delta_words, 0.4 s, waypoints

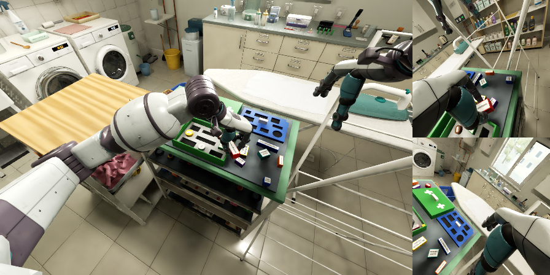R 348 298 367, 0 100 0, 14 0 99, 119, tips 21 -14 152, 30 130 154, 6 130 155. L 99 477 350, -2 100 -9, -93 -5 -35, 10, tips 21 -37 153, 23 -80 155, 9 -54 85. Camera 575, 0 77 64, 100 0 0

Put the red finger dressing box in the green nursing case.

R right 0 tipaway 0 L left 111 down 2 away 56 tipnear 5 ccw 29 tipleft 5 close 10t501489497i502511497m500500495
